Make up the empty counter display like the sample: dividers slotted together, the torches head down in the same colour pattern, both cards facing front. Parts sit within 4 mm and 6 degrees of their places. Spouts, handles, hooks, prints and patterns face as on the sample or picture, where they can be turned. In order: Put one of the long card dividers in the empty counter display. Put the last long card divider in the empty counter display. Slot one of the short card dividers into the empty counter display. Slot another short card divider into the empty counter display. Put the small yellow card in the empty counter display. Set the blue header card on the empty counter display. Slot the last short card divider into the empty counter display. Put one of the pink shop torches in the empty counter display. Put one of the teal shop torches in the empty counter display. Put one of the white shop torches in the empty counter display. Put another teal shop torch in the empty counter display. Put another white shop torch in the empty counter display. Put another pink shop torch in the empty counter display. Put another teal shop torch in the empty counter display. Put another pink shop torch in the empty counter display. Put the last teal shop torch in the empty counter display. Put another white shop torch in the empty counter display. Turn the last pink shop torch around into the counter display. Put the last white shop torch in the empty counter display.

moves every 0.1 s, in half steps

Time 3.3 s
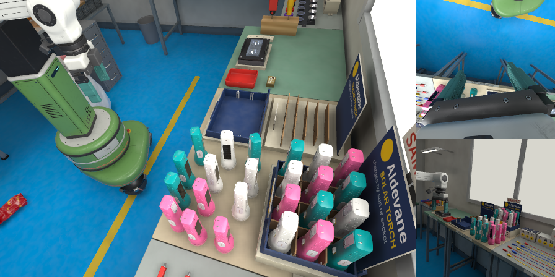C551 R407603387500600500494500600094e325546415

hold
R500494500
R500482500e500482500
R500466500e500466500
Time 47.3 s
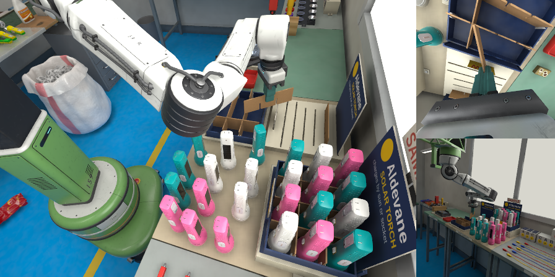C551 R535634396504600501484500599002e485570325

R416504526499566498500
R416506526499558498500
R421506526500548500500
R438510519500528500500
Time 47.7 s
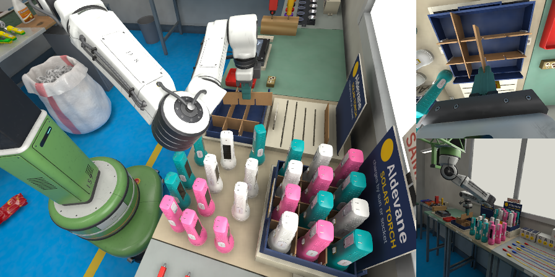C551 R518635401505600499526500597002e477581325

R462512512500510500500
R483510507500502500500
R494504502
hold
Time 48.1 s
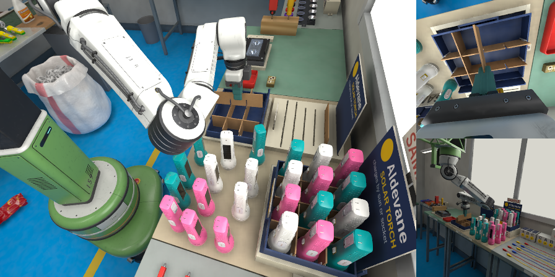C551 R513637403505600498531500595002e475584326

hold
R502506499
R502514499501500502500
R500518500
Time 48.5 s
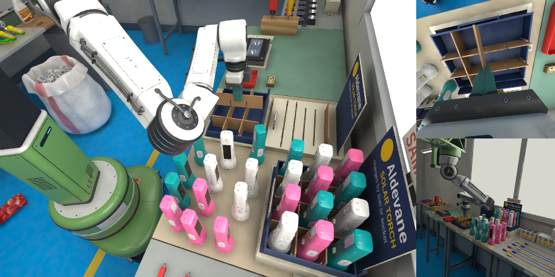C551 R513638403505600498531500595002e475584326

R500520500e498500501
R499522498
R499520498
R498518501
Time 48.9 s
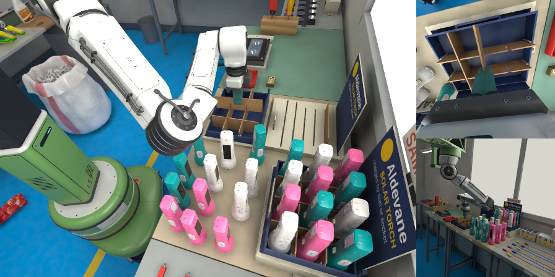C551 R513643403505600499531500595002e474585326

R498512501
R497508499
R497506499
R497506499499500503500
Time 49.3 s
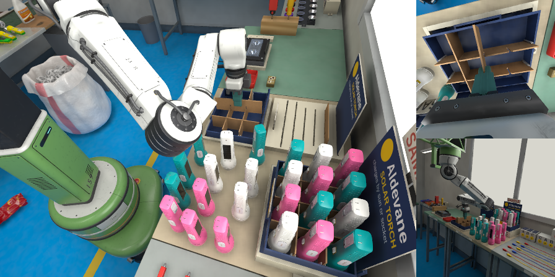C551 R513644403505600499531500595002e473586326

R498506501501500504500
R498506501501500504500
R500508500501500504500
R500512500502500506500
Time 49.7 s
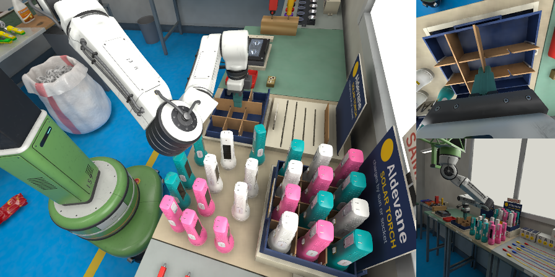C551 R513646403501600499531500595002e474586326

R502518499
R502526499501500502500
R502532499501500502500
R500534500
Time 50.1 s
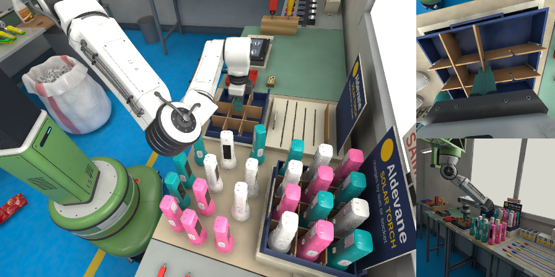C551 R513651403499600500531500595002e473588327

R500530500
R499518498
R499508498
R500502500
hold
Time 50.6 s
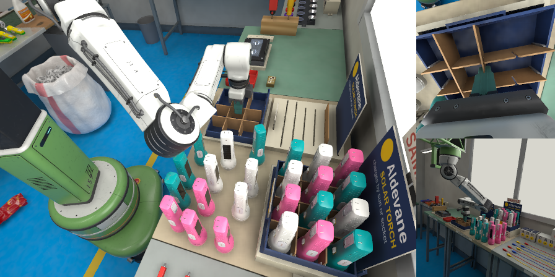C551 R513654403499600501531500595002e472589328

R500502500498500501514
hold
hold
hold
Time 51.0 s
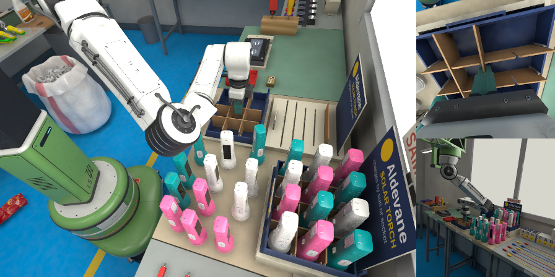C551 R513654403499600500531501595007e472589328

hold
hold
R500496500
R500484500
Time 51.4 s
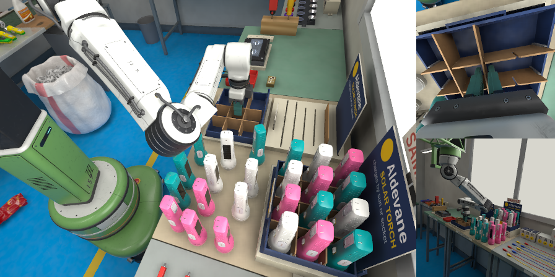C551 R513654403499600500531501595016e472589328

R503468501e510484493
R516452499500498500500e520476494
R529446497500492500500e527470496
R538458495500472500500e534460496
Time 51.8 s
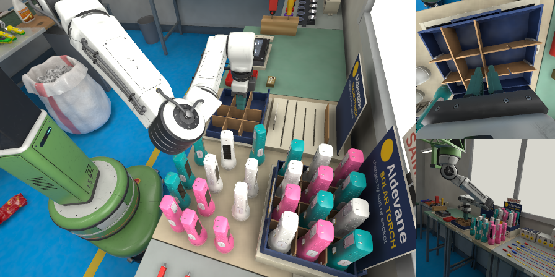C551 R516645402499600500529500596016e476585327

R543476495500448500500
R544488494500434500500
R541492496500430500500
R539494497500432500500
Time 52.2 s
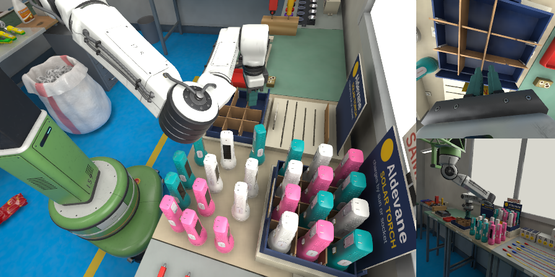C551 R525642401499600499485500599016e484575327

R541496496500432500500e532456504
R541496496500430500500e532452504
R538496495500430500500
R538496495502430499500
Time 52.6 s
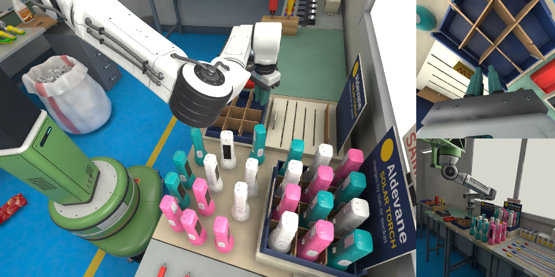C551 R534641401499600499439500579016e490566329

R540496494502430499500
R541496496500430500500
R544496496500436500500e527464518
R541496496500456500500e521474517
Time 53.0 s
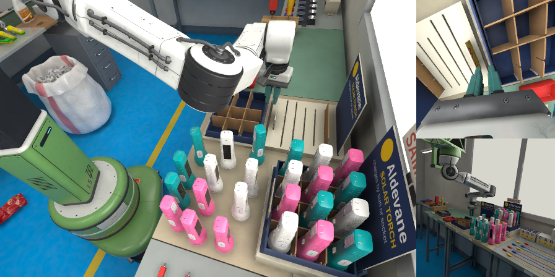C551 R543641400500600500408500540016e495559332

R535496495499480498500
R519498499500494500500
R507498500
hold
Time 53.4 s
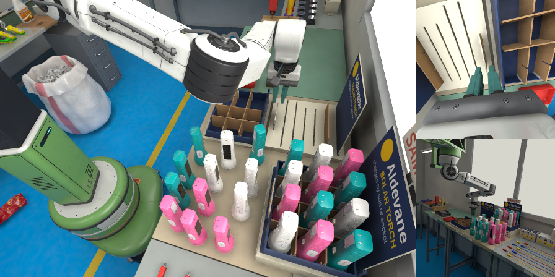C551 R547640399500600500405500531016e497557334

hold
R500510500
R499522498
R500538500
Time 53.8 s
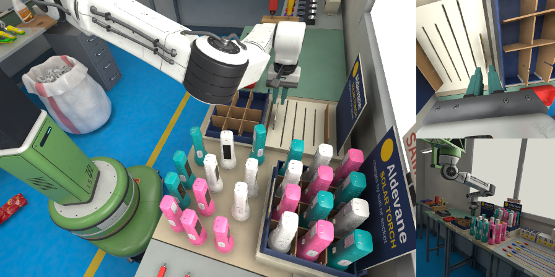C551 R548642399500600500405500531016e497559334

R500546500
R500538500
R500524500501500497494
R499512498
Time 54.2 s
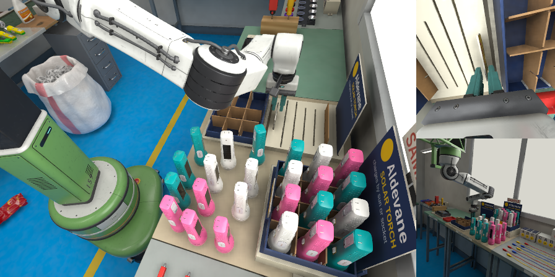C551 R548650399500600500405500531016e496564336

R499506498500500500500
R498502501
hold
R500500500
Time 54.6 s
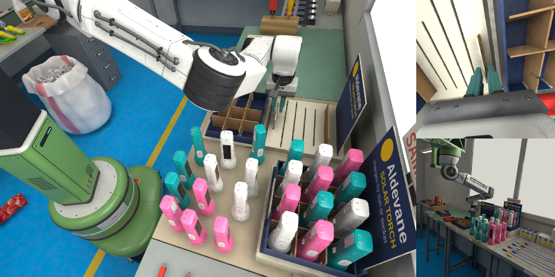C551 R547651399500600500405500531016e496564336

hold
hold
R498500501500500500497
hold
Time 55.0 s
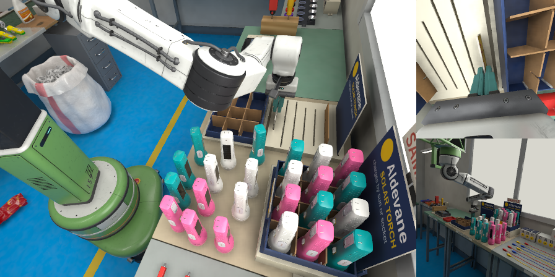C551 R548651399500600500405500531004e496564336

R500498500500500500497
hold
hold
hold
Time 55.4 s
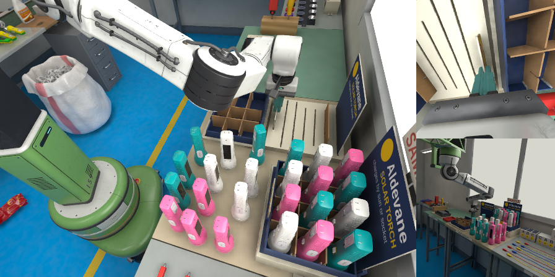C551 R547651399500600500405500531002e496564336

R500486500
R500470500500500500504e504478492
R499450498e505466487
R497434499e504462485
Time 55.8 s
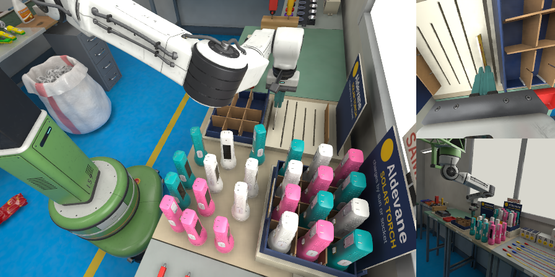C551 R547645399500600500405500531002e497560334

R491426504e504458485
R478428508
R448448516
R416470526
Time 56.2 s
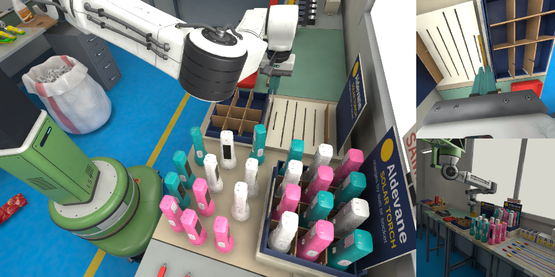C551 R540631402500600500405500531002e496553330

R398482532
R393488535e489506488
R390490535e494506495
R393488535e497510499
